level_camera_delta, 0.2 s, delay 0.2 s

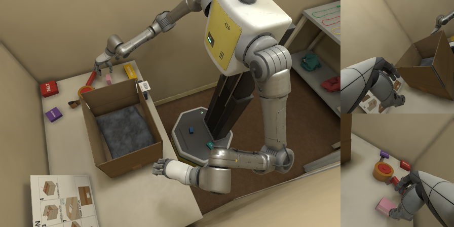R -413 1006 881, -2 100 -8, -97 -3 -24, 53, tips 13 17 134, 25 85 135, 6 86 135, -11 86 132. L 4 779 182, -33 94 10, 90 34 -28, 50, tips 13 -18 134, 24 -83 135, 7 -84 135, -12 -84 131. Base. Camera 1886, 2 87 49, 100 -2 0

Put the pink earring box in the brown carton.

R501510499496501499499t500500500i500500500m500500500r500500500 L500500501500500500501t500499501m500500500 B500500500
